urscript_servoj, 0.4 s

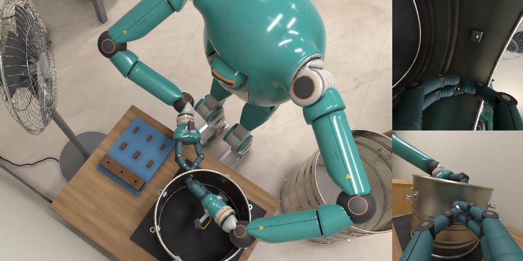R joints 80 34 -97 116 126 57 9, 419 143 132, 59 80 6, 78 -59 22, 0, tips 0 -4 144, 12 8 148, -12 2 145. L joints 63 82 -62 101 -20 52 -88, 449 172 134, -3 -93 -38, 21 -37 90, 6, tips 0 13 130, 12 -5 130, -12 -13 131. Torso joints 421. Base. Camera 644 344 1253, -27 -24 -93, -74 68 4
servoj([1.3900, 0.5957, -1.6977, 2.0216, 2.2049, 0.9994, 0.1569]) # right
rq_move(255) # right
set_thumb([0.000, -0.004, 0.144]) # right
set_index([0.012, 0.008, 0.148]) # right
set_middle([-0.012, 0.002, 0.145]) # right
servoj([1.1029, 1.4350, -1.0788, 1.7640, -0.3438, 0.8999, -1.5419]) # left
rq_move(244) # left
set_thumb([0.000, 0.013, 0.130]) # left
set_index([0.012, -0.005, 0.130]) # left
set_middle([-0.012, -0.013, 0.131]) # left
set_torso([0.421])
set_base([0.000, 0.000, 0.0000])

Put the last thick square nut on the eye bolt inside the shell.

servoj([1.5545, 0.5800, -1.8959, 1.9479, 2.0651, 1.0888, -0.4158]) # right
set_thumb([0.000, 0.007, 0.139]) # right
set_index([0.012, -0.007, 0.141]) # right
set_middle([-0.012, -0.003, 0.142]) # right
servoj([1.0963, 1.4323, -1.0813, 1.7822, -0.3494, 0.8768, -1.5405]) # left
rq_move(255) # left
set_thumb([0.000, 0.011, 0.128]) # left
set_index([0.012, -0.006, 0.130]) # left
set_middle([-0.012, -0.009, 0.129]) # left
set_torso([0.422])
